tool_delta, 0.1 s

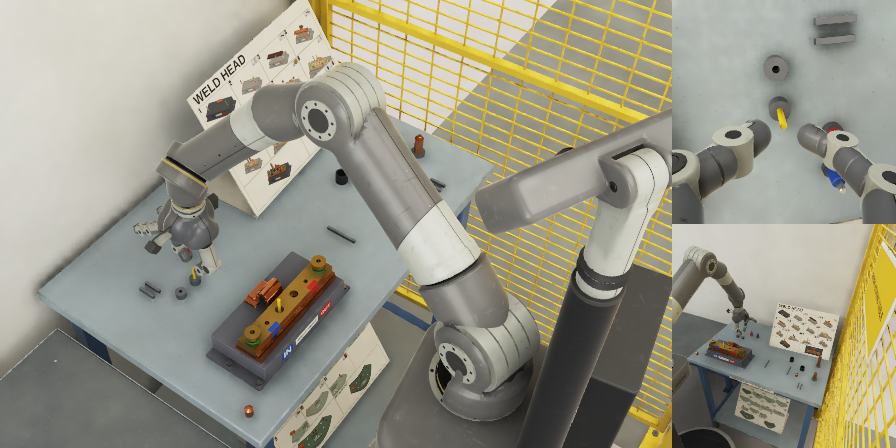R -274 1375 1106, -9 99 8, -72 -12 68, 20, tips 0 -22 175, 30 123 159, 0 21 178, -30 124 157. Camera 1446, 0 75 66, 100 0 0

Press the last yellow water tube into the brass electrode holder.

R500498518500500500501t500500500i500502498r500500500
